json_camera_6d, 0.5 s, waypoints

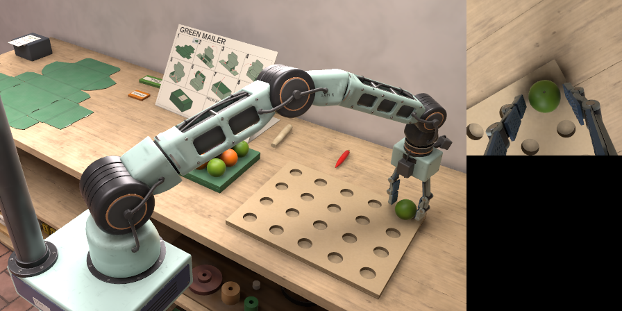R 441 123 1222, 8 77 63, 64 44 -63, 67. Base. Camera 842, 0 -83 -56
{"arm": {"position": [0.441, 0.123, 1.222], "rotation": [0.766, -0.455, 0.454, 0.637, 0.445, -0.630], "gripper": 0.067}, "base": [0.000, 0.000, 0.000]}

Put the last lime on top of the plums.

{"arm": {"position": [0.441, 0.130, 1.226], "rotation": [0.765, -0.462, 0.448, 0.637, 0.445, -0.630], "gripper": 0.048}, "base": [0.000, 0.000, 0.000]}
